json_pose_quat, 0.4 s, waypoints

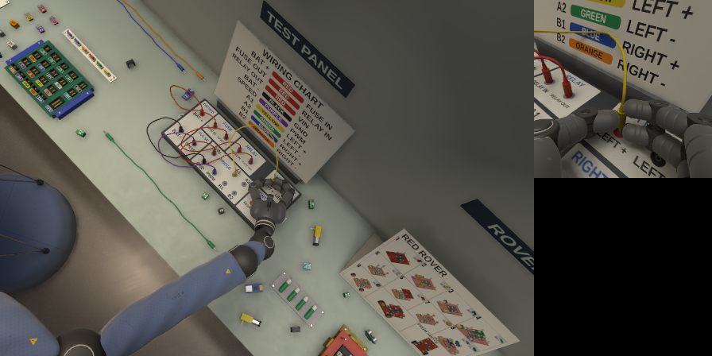R 992 -547 63, 65 62 -43, 71 -70 7, 3, tips 0 -15 159, 15 10 159, -15 11 160. Base. Camera 618 -747 1277, 28 17 -94, 83 -53 15
{"arm": {"position": [0.992, -0.547, 0.063], "rotation": [0.177, -0.774, -0.344, -0.502], "gripper": 0.003, "thumb": [0.000, -0.015, 0.159], "index": [0.015, 0.010, 0.159], "middle": [-0.015, 0.011, 0.160]}, "base": [0.000, 0.000, 0.000]}

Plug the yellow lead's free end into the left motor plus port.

{"arm": {"position": [0.989, -0.551, 0.052], "rotation": [0.155, -0.808, -0.360, -0.439], "gripper": 0.000, "thumb": [0.000, -0.010, 0.156], "index": [0.015, 0.006, 0.158], "middle": [-0.015, 0.007, 0.158]}}
